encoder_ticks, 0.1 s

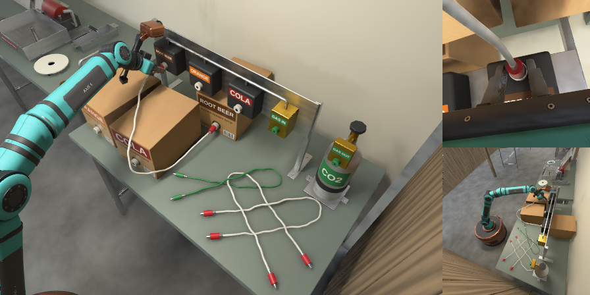R joints -27 26 67 -23 43 32, 988 396 1023, 75 7 -66, -10 100 0, 31. Base. Camera 434 -511 1800, 45 44 -78, 71 -70 1
1746,2341,2812,1781,2536,2410,31,0,0,2048

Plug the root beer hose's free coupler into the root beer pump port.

1744,2335,2808,1784,2547,2406,36,0,0,2048
